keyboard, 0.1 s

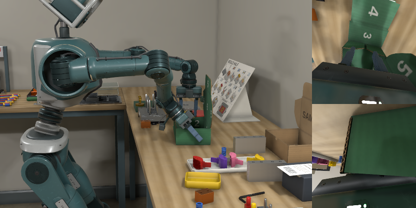R 174 506 1672, 67 73 -16, 0 21 98, 22. L 145 452 1887, -1 100 0, 100 1 1, 52. Base. Camera 1386, 0 21 98, 100 0 0

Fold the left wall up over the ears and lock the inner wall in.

L> r5 w6 k1 q3 x37
